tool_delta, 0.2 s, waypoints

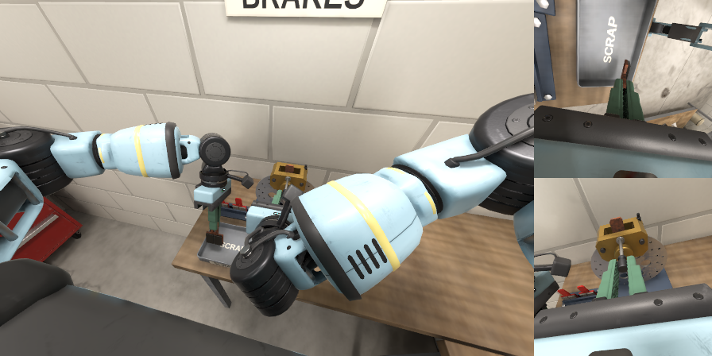R 41 324 272, 21 34 92, 98 0 -22, 14. L -144 432 265, -9 91 -41, -21 -42 -88, 3. Base. Head 13 44. Camera 537, 0 69 72, 100 0 0

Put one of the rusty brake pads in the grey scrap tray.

R500500500500500500486 L500499516501500500497 B500500500
